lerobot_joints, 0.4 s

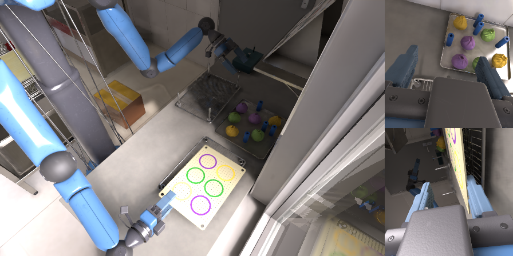R joints 13 31 45 77 -97 -16, 596 -117 73, 5 98 -19, -2 -19 -98, 54. L joints 51 12 115 40 -86 -39, 506 519 205, 82 0 -57, 0 -100 0, 94. Torso joints 736. Base. Camera 821 -302 848, -35 50 -79, 82 57 -1
{"right_j1.pos": 13.4, "right_j2.pos": 31.2, "right_j3.pos": 44.8, "right_j4.pos": 76.6, "right_j5.pos": -97.3, "right_j6.pos": -15.5, "right_grip.pos": 58, "left_j1.pos": 51.3, "left_j2.pos": 12.0, "left_j3.pos": 114.6, "left_j4.pos": 40.0, "left_j5.pos": -86.0, "left_j6.pos": -39.1, "left_grip.pos": 100, "t1.pos": 735.9, "forward.pos": 0.0, "left.pos": 0.0, "turn_left.pos": 0.0}

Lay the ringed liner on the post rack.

{"right_j1.pos": 13.4, "right_j2.pos": 31.1, "right_j3.pos": 44.8, "right_j4.pos": 76.6, "right_j5.pos": -97.3, "right_j6.pos": -15.5, "right_grip.pos": 0, "left_j1.pos": 51.3, "left_j2.pos": 12.0, "left_j3.pos": 114.6, "left_j4.pos": 40.0, "left_j5.pos": -86.0, "left_j6.pos": -39.1, "left_grip.pos": 100, "t1.pos": 735.9, "forward.pos": 0.0, "left.pos": 0.0, "turn_left.pos": 0.0}
